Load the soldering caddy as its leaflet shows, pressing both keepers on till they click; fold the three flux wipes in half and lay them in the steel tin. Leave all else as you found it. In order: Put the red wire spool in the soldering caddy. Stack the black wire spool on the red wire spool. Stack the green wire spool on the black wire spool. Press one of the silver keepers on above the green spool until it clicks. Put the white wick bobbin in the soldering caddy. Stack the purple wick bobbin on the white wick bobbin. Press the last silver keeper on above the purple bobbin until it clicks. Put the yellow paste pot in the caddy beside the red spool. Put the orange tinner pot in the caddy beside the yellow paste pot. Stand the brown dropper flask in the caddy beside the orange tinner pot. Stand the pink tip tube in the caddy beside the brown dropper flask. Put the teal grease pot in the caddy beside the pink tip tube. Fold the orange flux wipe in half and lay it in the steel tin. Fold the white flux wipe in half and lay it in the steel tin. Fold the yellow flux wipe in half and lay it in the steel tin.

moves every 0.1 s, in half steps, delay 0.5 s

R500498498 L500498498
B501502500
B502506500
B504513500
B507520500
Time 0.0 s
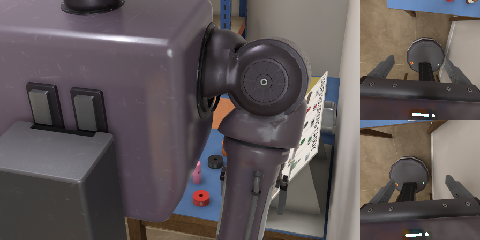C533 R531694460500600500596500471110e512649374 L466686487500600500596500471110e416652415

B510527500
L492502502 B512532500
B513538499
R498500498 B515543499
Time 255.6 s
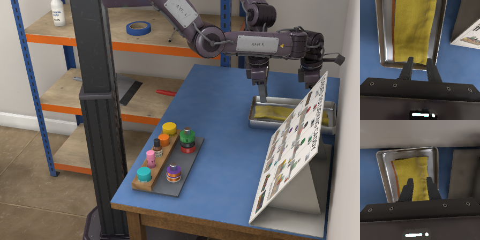C533 R602721615515599497478500403028e511648587 L561721624515599497478500403028e533618691

hold
L498498502500500500503
L498498502500500500503
hold
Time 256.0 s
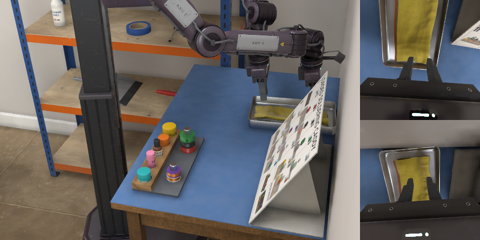C533 R602720616515599497478500403028e511648587 L562720625515599497478500403028e533618692

hold
hold
hold
hold
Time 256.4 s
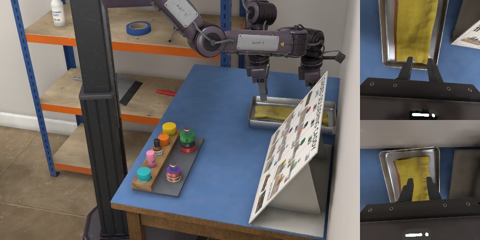C533 R603720616515599497478500403028e511648587 L562720625515599497478500403031e533618692

R494496500500500500504 L494496502
R492492502500500502510 L492492502500500502507
R486486505 L488486505
R482478507500500504517 L482480507500500504518
R476472507500500508500 L476472509502500506500
R472466509502500508512 L472466507502500508527
R468464510502500508500 L470464509502500510500
R467462512502500510510 L469462512502500510511
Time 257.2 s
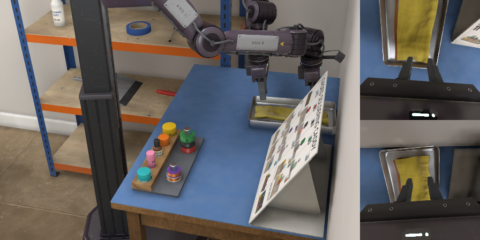C533 R602719616514599497478500403038e511648587 L561719625514599497478500403031e533618692

R469464512502500510500 L471464511500498510500
R472466509500500508506 L473466511500498508506e506482510
R476470507500500508500 L476472509502500506500e506482504
R480478507 L480478507502502506500e502492502
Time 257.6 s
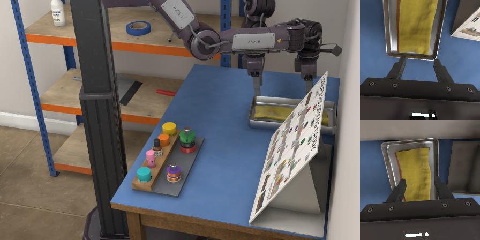C533 R597713617509600498478500403061e508650589 L556713627509600498478500403060e534616695

R486484505500500504500 L486484503
R490490502 L490490502500500502500
R494494502
R496498500500500500503 L498498500500500502503
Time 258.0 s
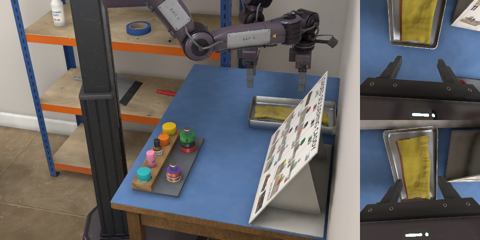C533 R591705620503600499478500403078e504652593 L550705629503600499478500402078e535613698

L498498500
hold
hold
hold
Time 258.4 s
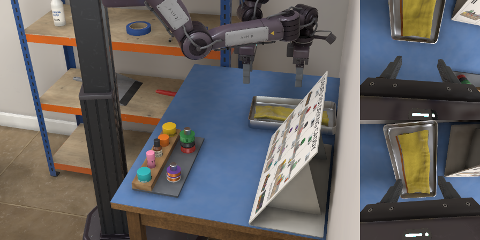C533 R588702620500600500478500403078e503652595 L548703630500600500478500402078e535612699

hold
hold
hold
hold
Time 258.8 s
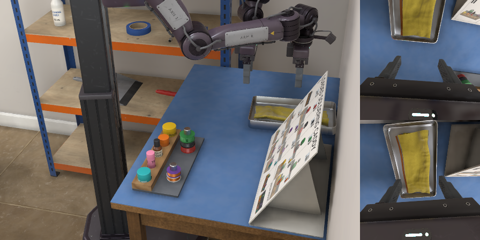C533 R588702620500600500478500403081e502652595 L548703630500600500478500403081e535612699

R498500500
hold
hold
hold
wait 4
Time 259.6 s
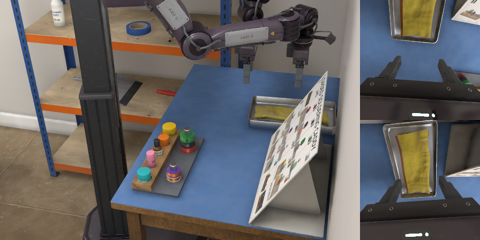C533 R588703620500600500478500403081e502652595 L548703630500600500478500403081e535611699

hold
hold
hold
hold
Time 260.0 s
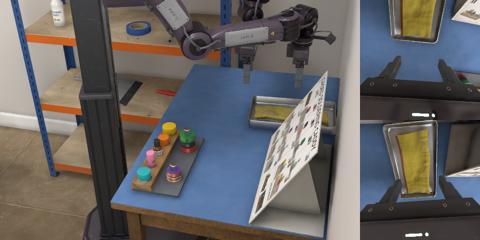C533 R588703620500600500478500403081e503652595 L548703630500600500478500403081e535611699

hold
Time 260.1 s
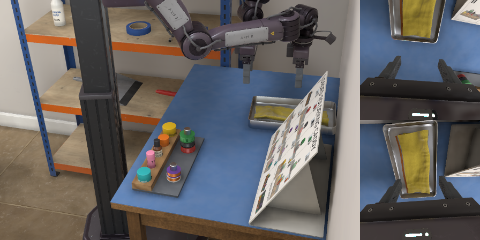C533 R588703620500600500478500403081e503652595 L548703630500600500478500403081e535611699

hold
hold
hold
hold
hold
hold
hold
R498498500
done
